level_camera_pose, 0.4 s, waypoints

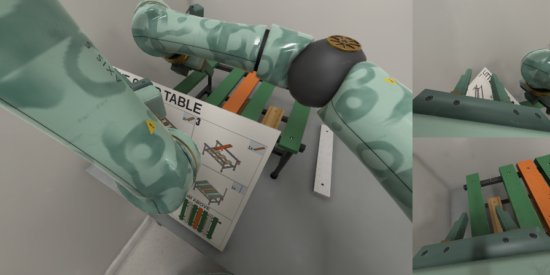R -19 265 476, 35 71 61, 87 0 -50, 62. L -178 163 253, -62 -1 79, 79 -1 62, 43. Base. Camera 457, 0 78 63, 100 0 0
R495566369535571561587500450062 L456541313438499579579499562043 B500500500

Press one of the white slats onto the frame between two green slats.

R527555358532573560588500453062
